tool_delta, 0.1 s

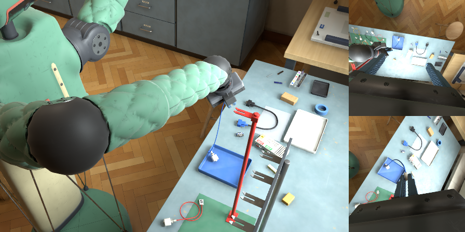R 178 738 800, 34 87 36, 86 -44 26, 7. L 161 416 944, 0 100 0, 54 0 84, 110. Camera 1085, 0 71 71, 100 0 0

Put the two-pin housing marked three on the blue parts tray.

R494495528498496534493 L500500500500500500500
